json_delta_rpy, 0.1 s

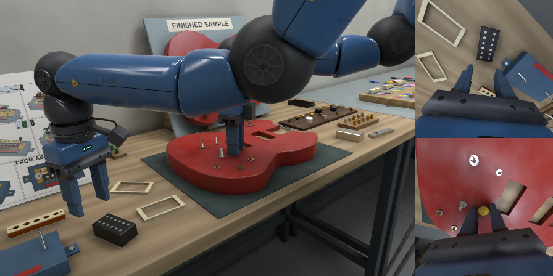R 491 60 61, -1 -1 -100, 35 -94 0, 29. L 541 416 60, 0 0 -100, -24 97 0, 48. Base. Camera 58 587 340, 67 -66 -35, -72 -70 -5

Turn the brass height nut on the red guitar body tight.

{"right": {"position": {"x": 0.0, "y": 0.0, "z": 0.4}, "rotation": {"roll": 0.2, "pitch": 0.1, "yaw": 0.1}}}
